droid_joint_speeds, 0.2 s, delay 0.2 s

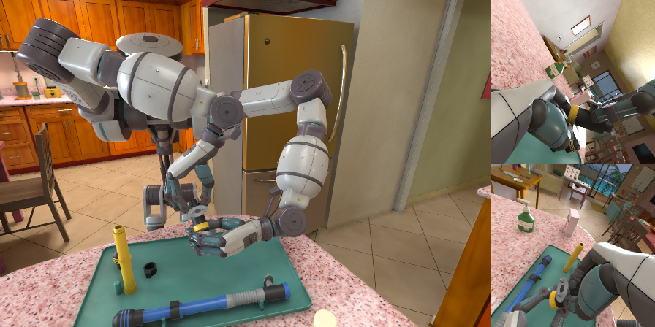R joints 133 -1 -113 89 109 -100 169, 619 142 231, 13 9 -99, 5 -99 -9, 18, tips 22 36 153, 29 68 152, 6 81 155. L joints -51 134 24 98 46 58 133, 621 145 164, -49 -87 -3, -86 49 13, 0, tips 22 -54 149, 29 -77 154, 6 -67 151. Torso joints 543. Camera 1204 165 585, -91 17 -38, 17 98 2

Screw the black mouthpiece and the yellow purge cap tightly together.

[0.12, 0.22, -0.03, 0.57, -0.81, 0.53, -0.98, 1.00, 0.000, 0.000, 0.000, 0.000, 0.000, 0.000, 0.000, 0.000, 0.000, -0.01, 0.01, 0.00, -0.02, 0.00, 0.01, 0.00, 0.73, 0.001, 0.064, 0.012, 0.002, -0.059, 0.004, 0.000, -0.047, 0.011, 0.001]
